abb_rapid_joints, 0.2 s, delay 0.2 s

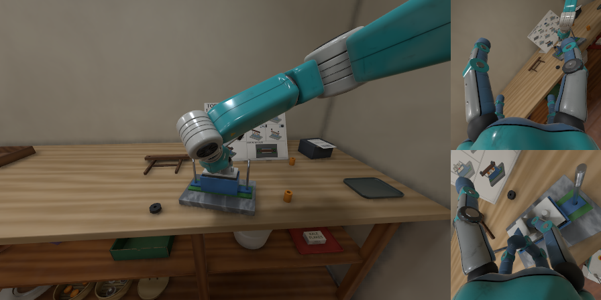R joints 70 39 -91 99 -144 94 127, 516 -250 122, 52 -49 -70, -51 48 -71, 59, tips 0 -89 114, 11 0 125, 0 -17 79, -11 0 125. L joints -8 37 35 134 -70 66 -122, 343 319 389, 59 -80 -7, -80 -59 5, 126, tips 0 73 123, 73 0 123, 0 -73 123, -73 0 123. Torso joints 612. Base. Head -31 24. Camera 155 -48 361, 78 -47 -41, -52 -85 0
T_ROB_R: MoveAbsJ [69.5,39.3,-90.9,99.2,-144.4,94.3,126.8], vmax, fine, tool0;
T_ROB_R: g_MoveTo 58.8;
T_ROB_R: Set_thumb [0.0,-89.4,113.9];
T_ROB_R: Set_index [11.3,0.0,125.0];
T_ROB_R: Set_middle [0.0,-17.2,79.3];
T_ROB_R: Set_ring [-11.4,0.0,125.1];
T_ROB_L: MoveAbsJ [-7.8,37.1,35.0,133.5,-70.4,66.0,-122.4], vmax, fine, tool0;
T_ROB_L: g_MoveTo 126.1;
T_ROB_L: Set_thumb [0.0,72.7,123.1];
T_ROB_L: Set_index [72.8,0.0,123.1];
T_ROB_L: Set_middle [0.0,-72.8,123.1];
T_ROB_L: Set_ring [-72.8,0.0,123.1];
Set_torso [612.1];
Set_base [0.0,0.0,0.0];
Set_head [-31.4,24.2];

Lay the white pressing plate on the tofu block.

T_ROB_R: MoveAbsJ [68.4,38.9,-91.3,98.0,-145.5,92.5,126.8], vmax, fine, tool0;
T_ROB_R: g_MoveTo 58.6;
T_ROB_R: Set_thumb [0.0,-88.6,113.8];
T_ROB_R: Set_index [-1.1,0.0,119.1];
T_ROB_R: Set_middle [0.0,-17.1,79.9];
T_ROB_R: Set_ring [1.0,0.0,119.1];
Set_base [0.1,0.0,0.0];
